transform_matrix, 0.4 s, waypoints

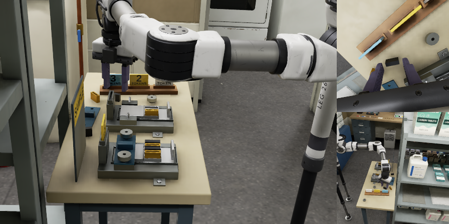R 600 -425 45, -1 0 -100, -76 65 0, 42. Base. Camera 892 637 511, -35 -83 -44, -93 37 5
matrix: -0.645 -0.764 -0.006 0.600 -0.764 0.645 -0.001 -0.425 0.004 0.004 -1.000 0.045; gripper: 0.042
base: 0.000 0.000 0.000

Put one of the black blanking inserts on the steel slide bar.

matrix: -0.651 -0.759 -0.005 0.602 -0.759 0.651 -0.001 -0.426 0.004 0.003 -1.000 0.023
